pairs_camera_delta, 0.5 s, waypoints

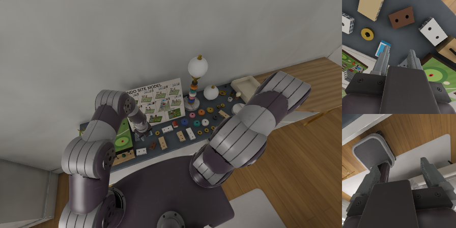R 298 203 747, 1 55 83, 100 -8 4, 94. L -168 147 871, -1 55 84, -75 55 -37, 42. Base. Camera 874, 0 -55 -83

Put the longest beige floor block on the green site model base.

R: position x=-1 y=+0 z=+0 | L: position x=+6 y=+1 z=+1 rotation rx=-0.1 ry=+0.9 rz=+0.6 | base forward=+0 left=+0 turn_left=+0.0
